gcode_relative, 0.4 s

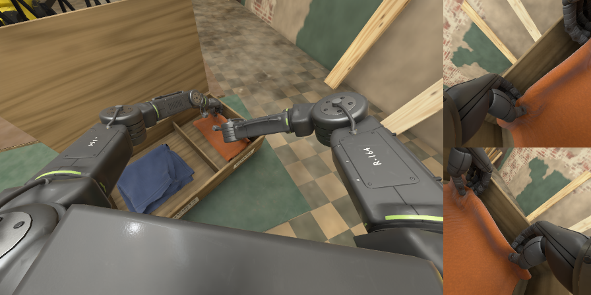R 565 -16 73, 16 -7 -98, 91 -37 18, 10, tips 13 29 104, 18 51 105, 3 52 105, -11 50 102, -24 54 93. L 680 110 67, 13 -12 -98, -70 69 -18, 10, tips 13 -27 104, 18 -52 105, 4 -47 105, -11 -50 103, -24 -53 92. Base. Head 8 58. Camera 121 12 639, 52 7 -85, 14 -99 0

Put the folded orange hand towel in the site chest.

T1 G91 G1 X0.0 Y0.0 Z0.0 A0.0 B0.0 C0.0 S18.3
T1 M100 (thumb) 0.3 0.7 0.3
T1 M100 (index) 0.0 -0.2 0.8
T1 M100 (middle) 0.8 0.3 -0.2
T1 M100 (ring) 0.0 3.5 0.0
T1 M100 (little) 0.6 0.3 -0.9
T2 G91 G1 X0.0 Y0.0 Z0.0 A0.0 B0.0 C0.0 S21.6
T2 M100 (thumb) -0.1 -0.7 -0.3
T2 M100 (index) 0.0 2.0 -0.1
T2 M100 (middle) -2.2 -5.2 -1.6
T2 M100 (ring) 0.0 -0.9 -0.1
T2 M100 (little) 0.4 -1.1 -0.7
M100 (base) -0.1 0.1 0.0
